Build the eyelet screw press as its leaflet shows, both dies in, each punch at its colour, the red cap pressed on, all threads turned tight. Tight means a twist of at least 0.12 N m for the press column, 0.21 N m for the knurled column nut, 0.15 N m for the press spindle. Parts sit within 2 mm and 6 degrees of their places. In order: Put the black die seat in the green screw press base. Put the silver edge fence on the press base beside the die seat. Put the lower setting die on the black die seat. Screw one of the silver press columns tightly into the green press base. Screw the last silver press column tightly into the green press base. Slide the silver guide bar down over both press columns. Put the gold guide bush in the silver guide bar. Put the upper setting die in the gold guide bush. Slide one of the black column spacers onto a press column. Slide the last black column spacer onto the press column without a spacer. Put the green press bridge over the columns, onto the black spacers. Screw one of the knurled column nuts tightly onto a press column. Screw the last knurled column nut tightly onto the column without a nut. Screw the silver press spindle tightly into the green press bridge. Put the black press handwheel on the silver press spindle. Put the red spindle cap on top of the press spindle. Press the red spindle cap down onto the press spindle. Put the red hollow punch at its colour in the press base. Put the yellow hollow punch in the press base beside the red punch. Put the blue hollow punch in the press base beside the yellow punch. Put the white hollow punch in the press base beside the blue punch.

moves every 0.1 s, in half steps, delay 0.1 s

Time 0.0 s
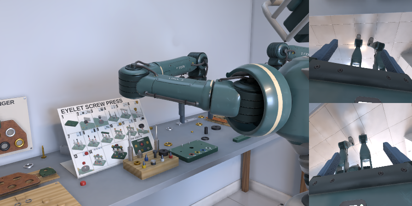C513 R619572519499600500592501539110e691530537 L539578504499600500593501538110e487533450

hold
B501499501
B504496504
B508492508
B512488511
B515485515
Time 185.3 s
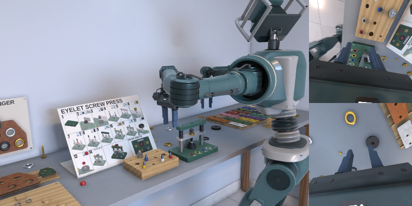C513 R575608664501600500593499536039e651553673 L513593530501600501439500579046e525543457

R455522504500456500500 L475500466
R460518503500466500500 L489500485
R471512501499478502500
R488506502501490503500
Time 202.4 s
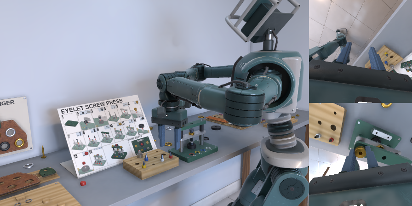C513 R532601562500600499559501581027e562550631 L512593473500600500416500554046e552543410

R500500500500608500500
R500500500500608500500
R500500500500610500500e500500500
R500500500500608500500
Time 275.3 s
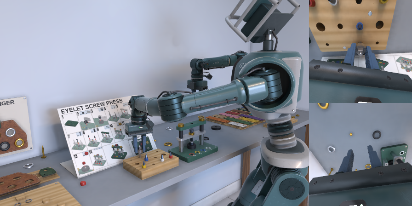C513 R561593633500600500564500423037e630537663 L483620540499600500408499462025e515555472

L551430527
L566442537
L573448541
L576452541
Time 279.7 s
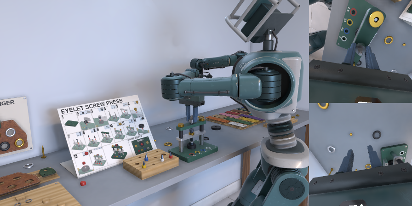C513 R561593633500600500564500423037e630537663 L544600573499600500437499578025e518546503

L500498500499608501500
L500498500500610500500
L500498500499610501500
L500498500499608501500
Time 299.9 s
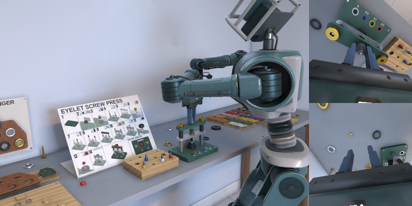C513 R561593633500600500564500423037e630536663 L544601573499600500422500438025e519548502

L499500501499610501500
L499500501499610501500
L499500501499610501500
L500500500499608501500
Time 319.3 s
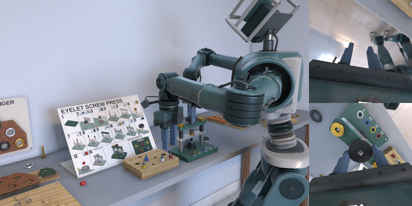C513 R546598572501600499510499401056e572530642 L512592473500600500560500580035e552543410

E597488
E575491
hold
hold
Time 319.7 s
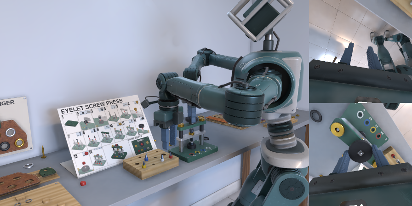C513 R546598572501600499510499400056e572530642 L512592473500600500560500580035e552543410

hold
hold
hold
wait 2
R500500500
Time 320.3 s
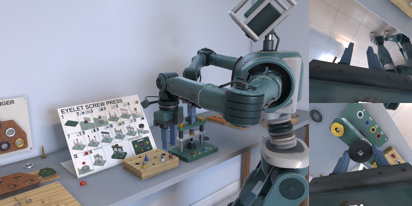C513 R546598572501600499510499400056e572530642 L512592473500600500560500580035e552543410

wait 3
R500500500500500500511 L500500500500500500497
hold
R500502500 L500498500
hold
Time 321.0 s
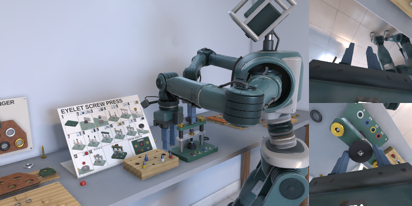C513 R546599572501600499510499400067e572530642 L512592473500600500560500580032e552543410

R500494500 L494502502
R500474500 L477510507501498502500
R500458508 L458520513504494505500
R507452529 L441526520506490506500
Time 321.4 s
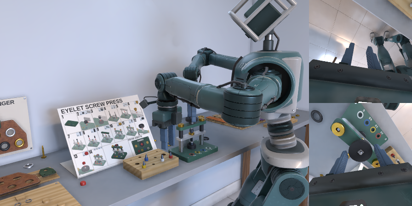C513 R546594573501600499510499400067e574528642 L507594475499600501559500581032e550543411

R514458552 L428532524507488508500
R520480578 L417536530506486513500
R524500593 L411538531507484515500
R525508597 L409538530509484516500
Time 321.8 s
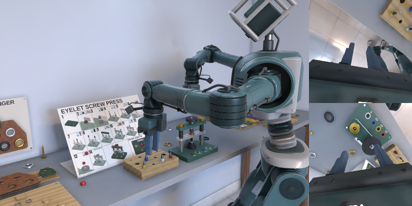C513 R549588586500600499510499401067e589528653 L492601480492600505551500586032e541546418

R525510597 L411538529509484516500
R525510597e593516536 L411538529507482517500e461512537
R527508596502500499500 L409538530507480517500
R525508595 L408536528508482519500
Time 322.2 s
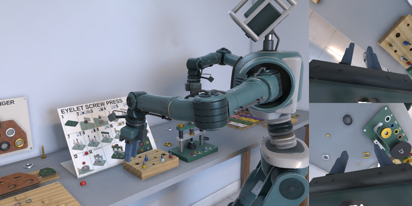C513 R555590610500600499510499401067e609532662 L470610487478597509538500593032e533550427

R524508591 L408538528506482519500
R523508583 L408538528505482517500
R520506573 L408538528505482517500
R516504558 L410538527505482517500
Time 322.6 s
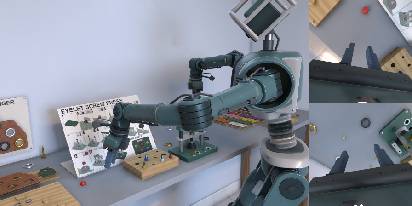C513 R560592626500600499510499400067e626538664 L453618492467594509527500596032e525555439

R511504543 L414540526503484516500
R507502523 L422538524502488514500
L433534520502490512500
L446528514501492510500
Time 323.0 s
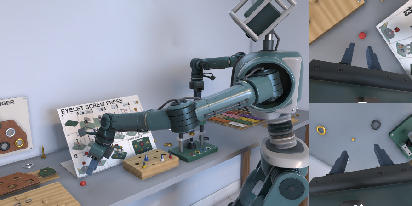C513 R562593634500600500510500401067e630539664 L435627498457590507516500599032e520561454

L459520510500494508500
L479508506
hold
hold
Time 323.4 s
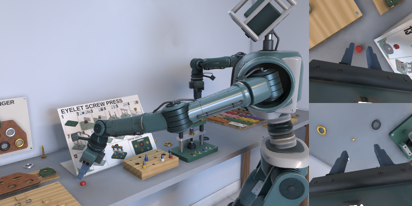C513 R562592634500600500510500400067e630539664 L429630500453588506513500599032e518563461

hold
L499508498
L501516498
L502522499
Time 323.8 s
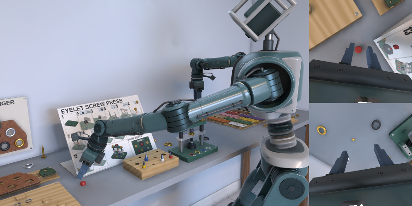C513 R562592634500600500510500400067e630539664 L429632499453588506513500599032e518564461

L502520499
L500522500
L500524500
L500516500
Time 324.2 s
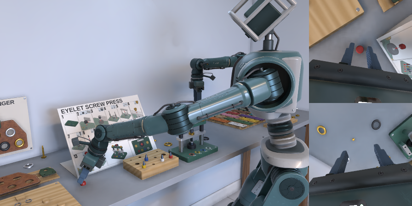C513 R562592634500600500510500400067e630539664 L429637499453588506513500599032e519566463

hold
L500500500
hold
L500500500501498502468
hold
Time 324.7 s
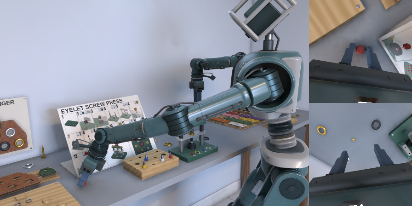C513 R562592634500600500510500400067e630539664 L429638499452588506512500599032e519566463

L499500498500500500500
hold
L501496502
L503478503500502500500
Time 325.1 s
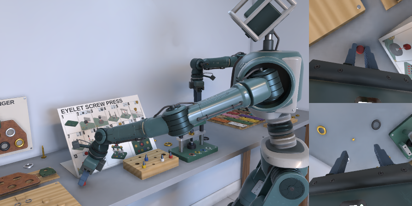C513 R562592634500600500510500400067e630539664 L429637499452588506512500599021e519566463

L510460505499502498500
R500500500 L530448516499502498500
L549442531500504500500
L565442543500506500500
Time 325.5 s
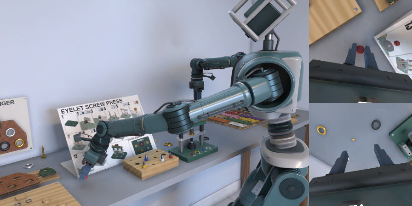C513 R561592634500600500510500400067e630539664 L435626503452588506514500599021e519561455

L578448549499506498500
L585458553499504498500
L586466555499504498500
L588470557499506498500
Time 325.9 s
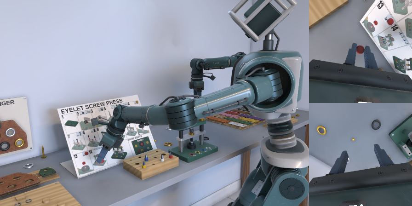C513 R561592634500600500510500400067e630539664 L450617513452588508517501598021e520556449

L588470557501506498500
L588470557501506498500
L588472557500506500500
L588472557500508500500
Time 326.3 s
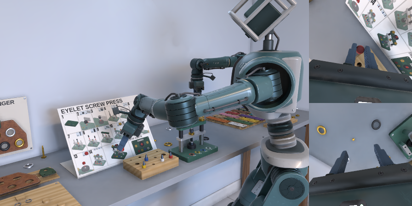C513 R561592634500600500510500400067e630539664 L469610525453588510522500598021e520555449

L588472557499508498500
L586470557499506498500
L586472555500506500500e485484546
L586472555500506500500e485486548
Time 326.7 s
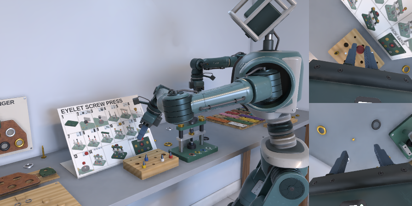C513 R561592634500600500510500400067e630539664 L488604538454588512527500596021e517552457

L586470555499506498500
L586470557499506498500
L586470557500506500500
L586472555500506500500
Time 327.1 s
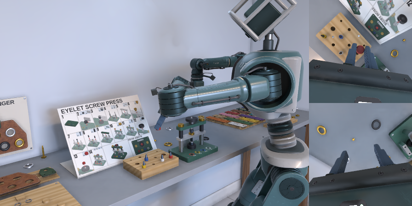C513 R561592634500600500510500400067e630539664 L510596552454588515531500595021e515550471

L588472555500506500500
L587474557500506500500
L586476555e509474591
L580484551499504498500e514462586
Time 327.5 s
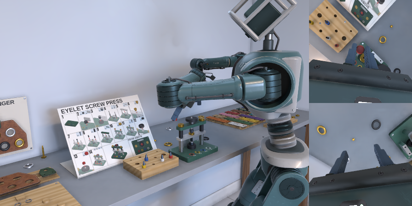C513 R561593634500600500510500400067e630539664 L527591563455588517535500594021e515546491

L570492545499504498500e519462576
L558498539e519466563
L544502528500502500500e517480547
L526504515e510492526
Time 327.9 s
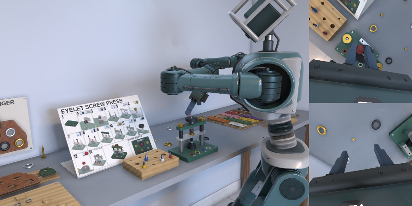C513 R561592634500600500510500400067e630539664 L542589573455588517537501593021e519539505

hold
hold
hold
hold
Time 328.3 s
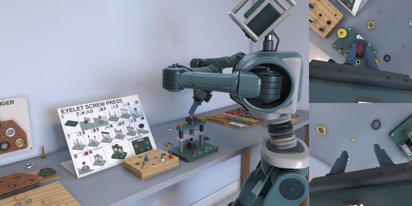C513 R561592634500600500510500400067e630539664 L543590573456588517537500593021e520539506

L501504502501500504500
L499508502504500505500
L501510502504500505500
L500512500501500504500
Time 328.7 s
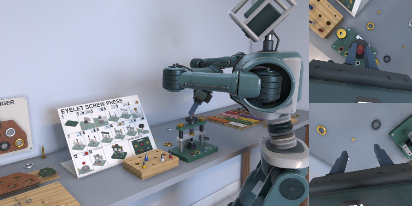C513 R561592634500600500510500400067e630539664 L543591574453586519537500593021e520540506

L500512500
L500512500
L500512500
L500508500
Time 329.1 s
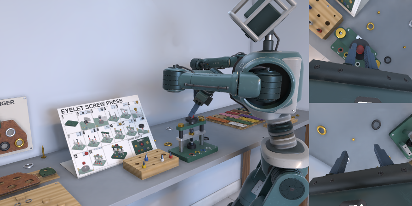C513 R561592634500600500510500400067e630539664 L543594574452586519537500593021e520541507

hold
hold
L500500500
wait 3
L500500500500500500510
L500502500500500500508
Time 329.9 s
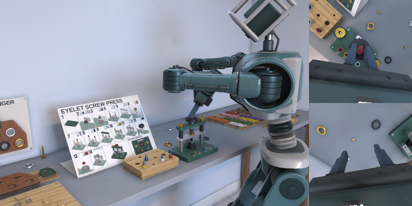C513 R561592634500600500510500400067e630539664 L543594574452586519537500593028e520541507

hold
hold
hold
L500498500498500494500
L500496500496500487500
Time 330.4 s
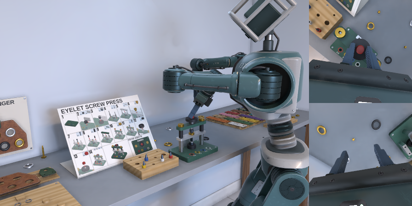C513 R561592634500600500510500400067e630539664 L543594574453586519537500593029e520541507

L500496500492500481500
L500498500491500478500
L502498499490500474500
L502496499489500472500
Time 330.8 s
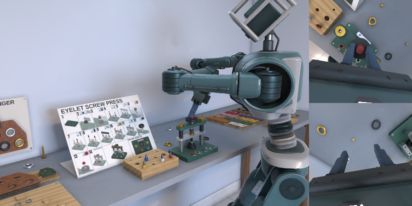C513 R561592634500600500510500400067e630539664 L543593574466593514537500593029e519542504

L502496499487500472500
L502496499487500472500
L502496499490500474500
L500496500491500478500
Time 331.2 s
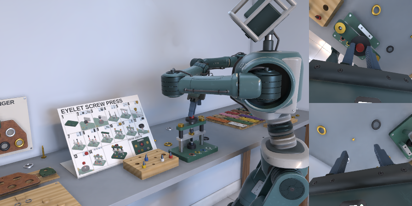C513 R561592634500600500510500400067e630539664 L544592574489599504538500593029e519545503

L500496500493500483500
L502496501495500489500
L502498499498500494500
L500500500499500498500
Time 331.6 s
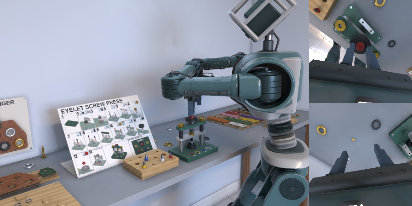C513 R561592634500600500510500400067e630539664 L544592574499600500538500593029e519546503

hold
hold
L500500500500500500471
hold
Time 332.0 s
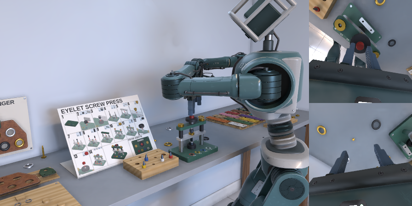C513 R561592634500600500510500400067e630539664 L544592574499600500538500593025e519546503

hold
hold
hold
hold
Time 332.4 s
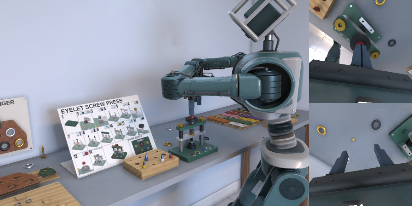C513 R561592634500600500510500400067e630539664 L544592574499600500538500593000e519546503

hold
L500506500
L500510500
L500512500
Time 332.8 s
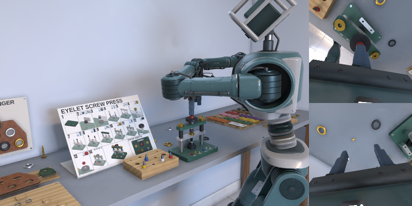C513 R561592634500600500510500400067e630539664 L544593574499600500538500593000e519547503

L500514500
L500518500
L500522500
L500522500
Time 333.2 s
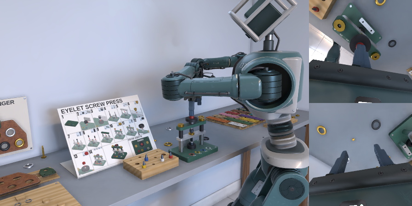C513 R562592633500600500510500400067e630539664 L544593574499600501538500593000e519547503

hold
hold
L498490499500500500527
L493462492501502502500
L477462467504506507500
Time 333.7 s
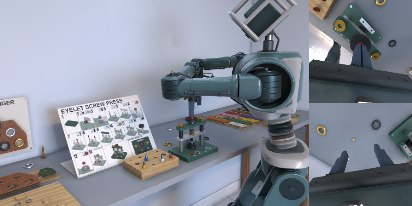C513 R561593634500600500510500400067e630539664 L543588572498600501539500592016e518545502

L459486441505510511500
L447512428506512513500
L443530423506512513500
L446544425507514515500
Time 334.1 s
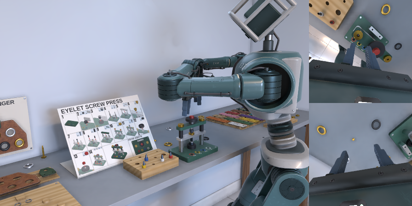C513 R561592634500600500510500400067e630539664 L533591558489599506546500589027e514545484

L447554430509514516500
L454564439509514514500
L458574446508514512500
L465572454508512512500
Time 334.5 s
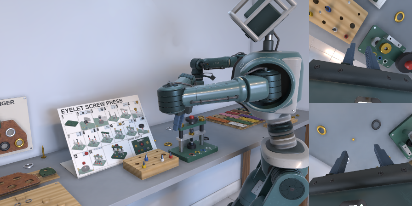C513 R561592634500600500510500400067e630539664 L521607543479597515556500583027e516552464

L471564461507510510500
L476552468504508507500
L482542474504504505500
L490524486
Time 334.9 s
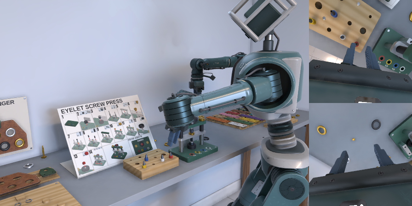C513 R561592634500600500510500400067e630539664 L516617537474595519560500580027e519557452

hold
hold
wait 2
L496514501
L492528502501500502500
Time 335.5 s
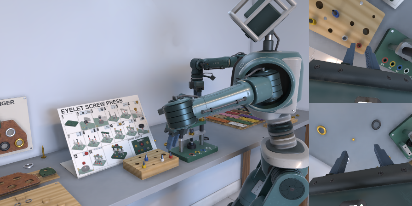C513 R561592634500600500510500400067e630539664 L516618536474595519560500580027e520558452

L494536502
L498538501
L500532500
L502526499
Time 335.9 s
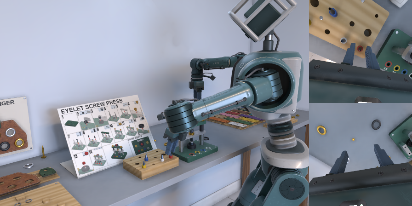C513 R561592634500600500510500400067e630539664 L515626537473594519560500580027e520562452

L500516500
hold
hold
hold
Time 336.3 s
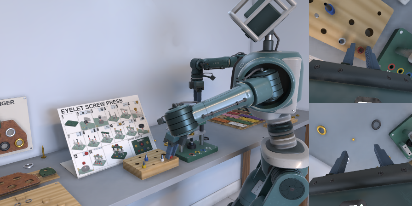C513 R561592634500600500510500400067e630539664 L515629537473594519560501580027e521563452

L500500500500502500473
hold
hold
hold
hold
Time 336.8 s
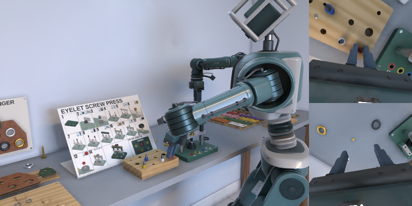C513 R561592634500600500510500400067e630539664 L515629537473594520561501579015e521563452

hold
L500488500500498500500
L500470500
L506448505500502500500
L516428512500506500500
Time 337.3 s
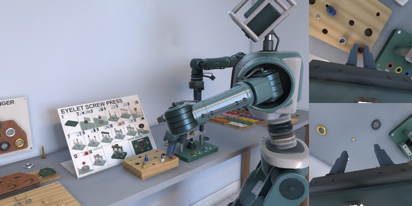C513 R561592634500600500510500400067e630539664 L515624537473594520560500580015e520560452

L532418522500510500500
L547418532498512501500
L558432541498514501500
L567454547500516500500
